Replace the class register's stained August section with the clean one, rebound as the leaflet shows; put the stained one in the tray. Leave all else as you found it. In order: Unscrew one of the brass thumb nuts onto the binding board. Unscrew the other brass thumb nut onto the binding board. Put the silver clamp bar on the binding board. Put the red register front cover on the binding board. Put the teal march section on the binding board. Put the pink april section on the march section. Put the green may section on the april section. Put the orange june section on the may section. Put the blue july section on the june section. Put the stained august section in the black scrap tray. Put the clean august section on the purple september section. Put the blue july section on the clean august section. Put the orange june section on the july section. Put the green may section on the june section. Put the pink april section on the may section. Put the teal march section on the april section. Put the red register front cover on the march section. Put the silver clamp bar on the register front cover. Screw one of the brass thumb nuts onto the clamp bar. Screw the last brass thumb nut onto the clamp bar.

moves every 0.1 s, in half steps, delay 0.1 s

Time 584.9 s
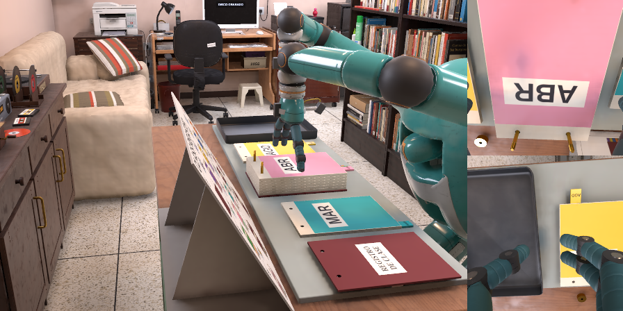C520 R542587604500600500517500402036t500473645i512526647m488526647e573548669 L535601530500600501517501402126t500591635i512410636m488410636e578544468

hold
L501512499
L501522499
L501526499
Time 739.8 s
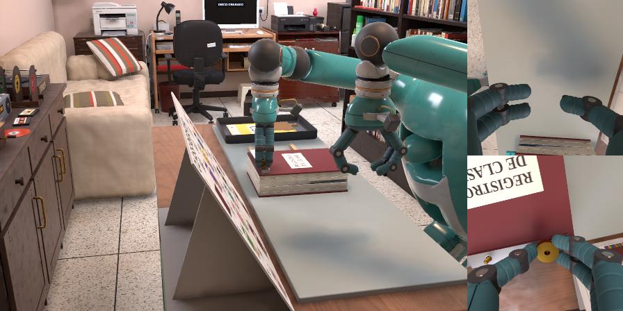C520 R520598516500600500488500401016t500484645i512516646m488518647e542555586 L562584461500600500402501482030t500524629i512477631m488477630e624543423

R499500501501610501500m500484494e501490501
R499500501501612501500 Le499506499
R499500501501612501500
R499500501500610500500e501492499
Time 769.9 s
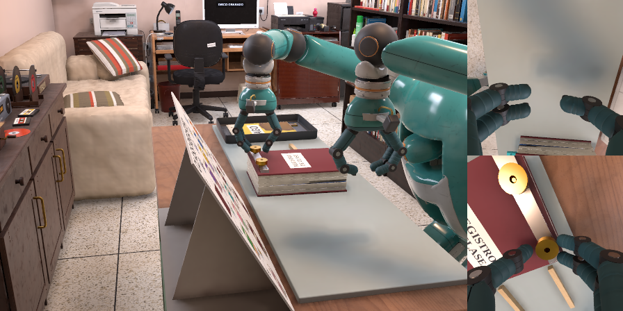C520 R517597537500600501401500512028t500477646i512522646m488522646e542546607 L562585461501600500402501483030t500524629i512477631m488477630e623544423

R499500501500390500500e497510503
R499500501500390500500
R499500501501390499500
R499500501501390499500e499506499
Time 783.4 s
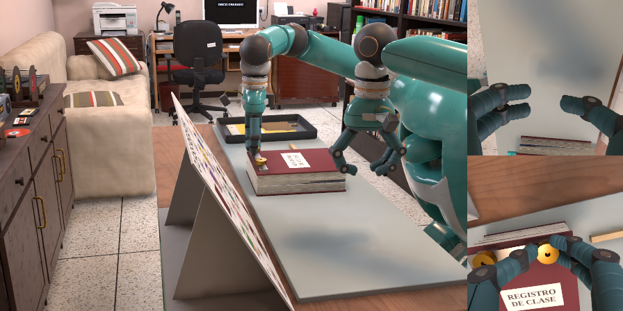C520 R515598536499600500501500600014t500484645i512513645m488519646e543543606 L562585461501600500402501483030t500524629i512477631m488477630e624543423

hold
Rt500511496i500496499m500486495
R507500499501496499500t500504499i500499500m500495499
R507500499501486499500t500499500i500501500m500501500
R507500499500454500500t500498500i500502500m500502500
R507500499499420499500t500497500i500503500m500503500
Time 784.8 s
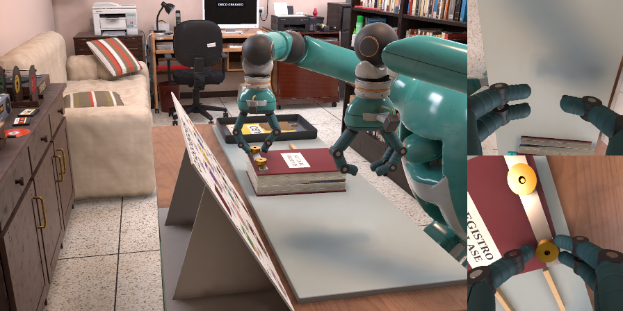C520 R516598536499600500401499512026t500478645i512519645m488523647e541548607 L562585461501600500402501482030t500524629i512477631m488477630e624543423

R499500501500390497500
R499500501499390499500t500499500
R499500501500390500500i500502501e499506501
R499500501500390500500
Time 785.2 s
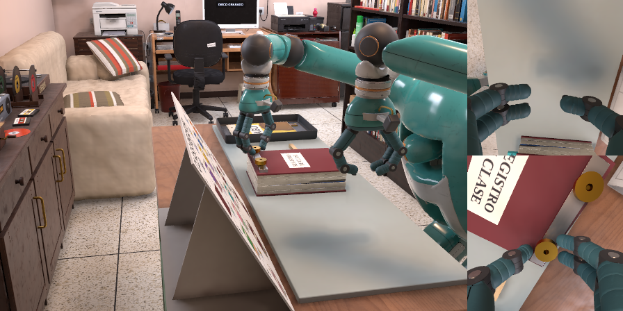C520 R516598537500600500424500435028t500477645i512521646m488523647e540551607 L562585461501600500402501482030t500524629i512477631m488477631e624543423

R499500501500390500500t500499500i500501500
R497502500501390499500
R497500500501390499500e499506496
R499500499500390500500
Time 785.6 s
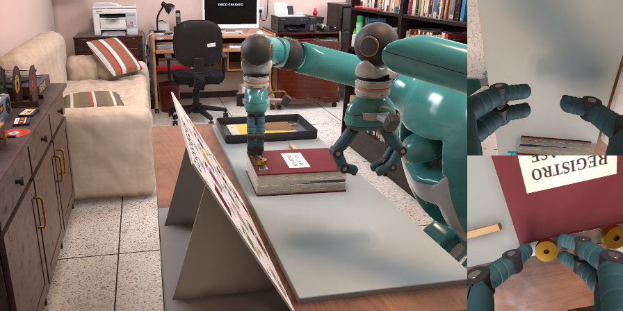C520 R516598537500600500508500400030t500476645i512523647m488523647e540553607 L562585461501600500402501482030t500524629i512477631m488477630e624543423

R499500499500390500500
R499502499501390499500e499508496
R499500499501390499500
R500498497499388499500
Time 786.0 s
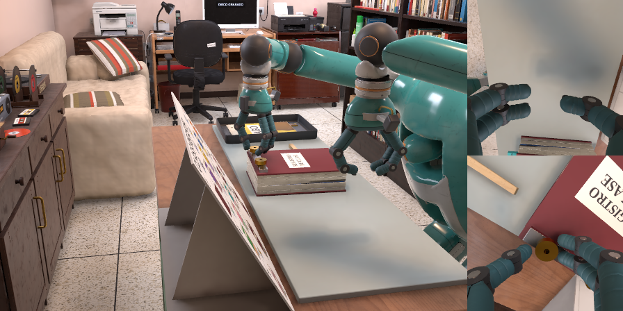C520 R515598537500600501579500439030t500476645i512523646m488523647e539554606 L562585461501600500402501483030t500524629i512477631m488477630e624544423

R500500497499388499500e499506499
R499502499500390500500
R500500497500390500500
R501500499500390500500e497502497
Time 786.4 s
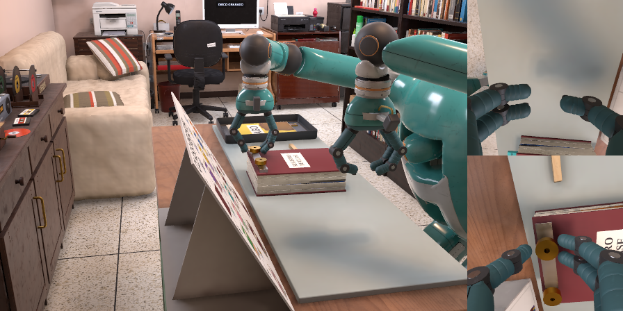C520 R515598537500600500598500518030t500476645i512523646m488523647e539556605 L562584461500600500402500482030t500524629i512477631m488477630e624543423

R501500499500390500500
R501500499500398500500
R501500499500436500500
hold
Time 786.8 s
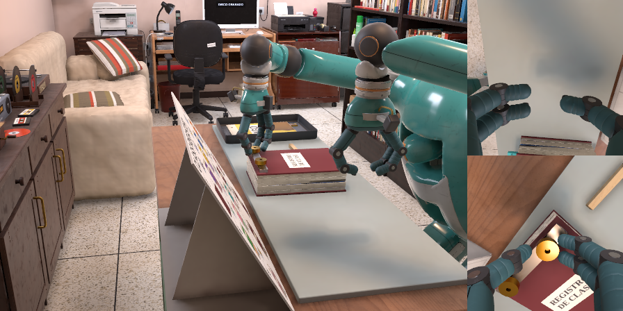C520 R515598536500600500555500584030t500476645i512523646m488523647e539557605 L562585461501600500402501482030t500524629i512477631m488477630e624543423

hold
R500500500500500500500
hold
Rt500504500i500496500m500495500
R499500501
R497498503500502500500t500504500i500496500m500494500
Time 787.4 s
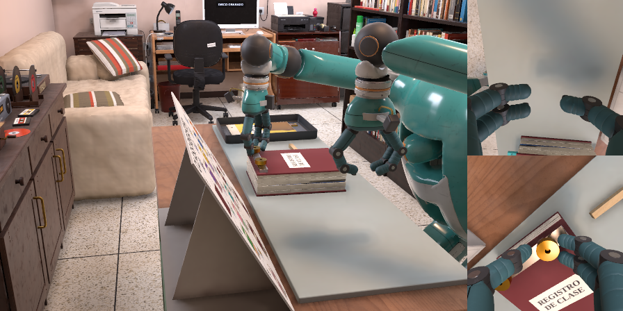C520 R515598536500600500546500589029t500476645i512522646m488522647e539558605 L562585461501600500402501482030t500524629i512477631m488477630e624543423

R497498503500512500500t500504500i500495500
R499498501500524500500i500498500m500497499
R499500501500548500500t500513495i500490496m500488495e500490500
R499500501500570500500t500519491i500485494m500483493
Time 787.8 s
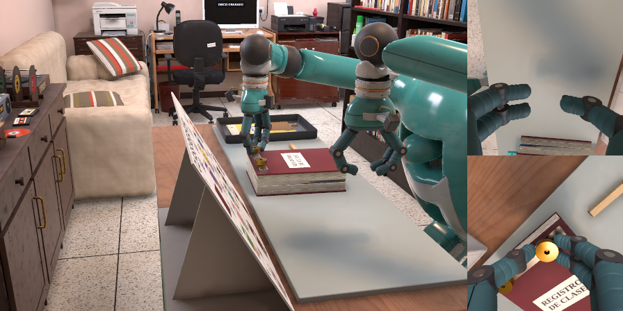C520 R515597537500600500554500584020t500481645i512518647m488518647e539558605 L562585461501600500402501482030t500524629i512477631m488477631e624543423

R499498501500590500500t500517492i500487495
R499498501500604500500t500518492i500487495m500483493
R499498501501610501500t500518492i500486495m500482493e501492501
R499498501500610503500t500521490i500484494m500480492
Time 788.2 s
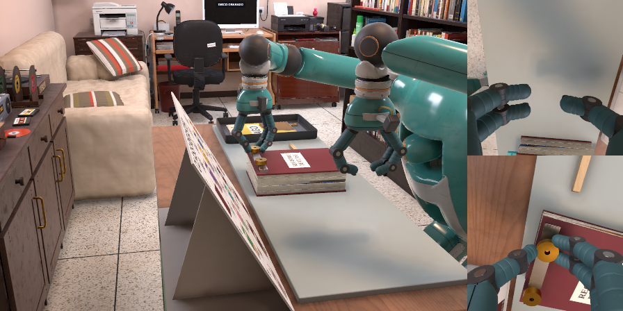C520 R515598537500600500594500534016t500483644i512516646m488517646e539557605 L562585461501600500402501482030t500524629i512477631m488477630e624543423

R499498501500610503500t500524489i500481493m500477491e503488506 Le501498501
R499498501500610500500t500525487i500479492m500476490
R499498501500610500500i500480492
R499498501500612503500t500523488i500481492m500478490e504486507
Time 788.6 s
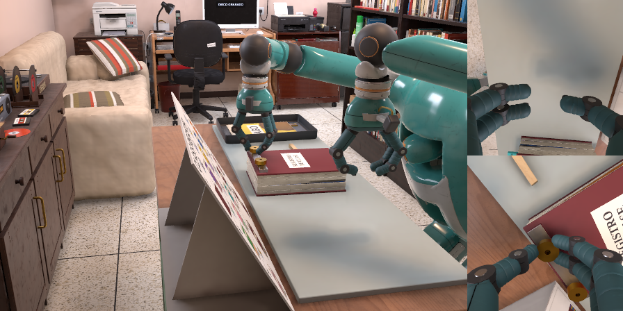C520 R515598537500600501589500454015t500484644i512516646m488517646e539555606 L562585461501600500402501483030t500524629i512477631m488477630e624543423

R499498501500612503500t500521490i500483493m500479492 Le497508497
R499498501499610501500t500520490i500484493m500480492
R499498501500610500500t500519491m500481492
R499498501501610501500i500485494m500482493e504486502
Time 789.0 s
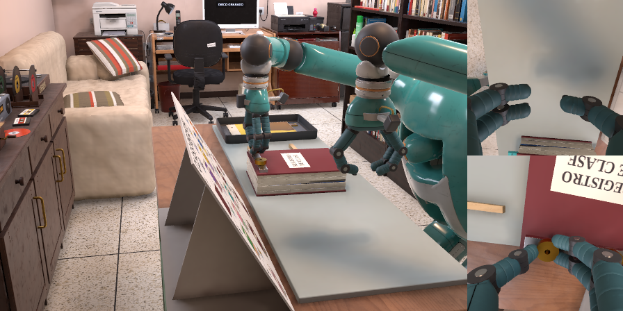C520 R516598538500600500525500403015t500484644i512516646m488516647e540553607 L562585460501600500402501482030t500524629i512477631m488477630e623544423

R499498501501612501500t500518492
R499498501501612501500
R499498501501610501500i500486494
R499498501500610503500t500518492m500483494e504484502
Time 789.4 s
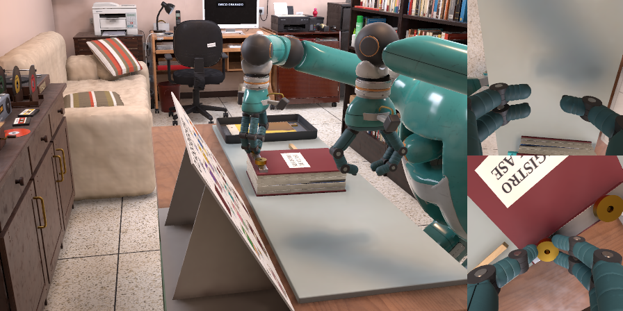C520 R516598537500600500445501416015t500484645i512516646m488516647e540551607 L562585460501600500402501482030t500524629i512477631m488477630e623544423

R499498501499612501500
R499498501500612500500t500517492i500487495m500484494
R497500500500610500500t500516493i500488496m500485494e504484496
R499500501501610501500i500489496
